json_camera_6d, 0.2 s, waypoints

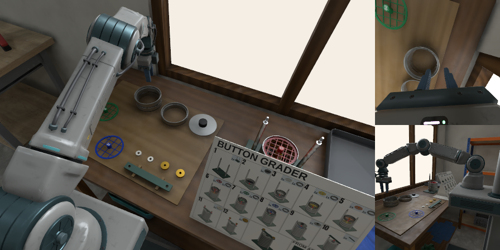R -166 -214 975, -1 63 78, 15 -77 62, 33. Base. Camera 753, 2 -62 -78
{"arm": {"position": [-0.166, -0.214, 0.975], "rotation": [-0.989, -0.120, 0.086, 0.147, -0.768, 0.624], "gripper": 0.033}, "base": [0.000, 0.000, 0.000]}

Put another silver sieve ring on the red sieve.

{"arm": {"position": [-0.168, -0.210, 0.983], "rotation": [-0.990, -0.117, 0.076, 0.139, -0.773, 0.619], "gripper": 0.033}, "base": [0.000, 0.000, 0.000]}
